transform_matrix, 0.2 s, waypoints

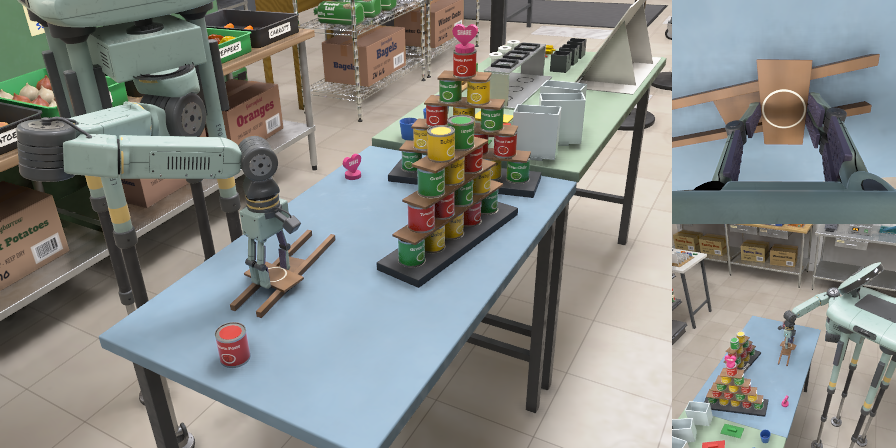R 556 41 32, 0 0 -100, 31 -95 0, 57. Base. Camera 1637 -418 769, -76 43 -48, 53 84 -8
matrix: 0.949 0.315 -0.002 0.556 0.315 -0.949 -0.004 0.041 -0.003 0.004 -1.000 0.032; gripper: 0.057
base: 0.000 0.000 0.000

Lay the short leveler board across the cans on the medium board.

matrix: 0.949 0.314 -0.002 0.556 0.314 -0.949 -0.004 0.041 -0.004 0.003 -1.000 0.033; gripper: 0.048
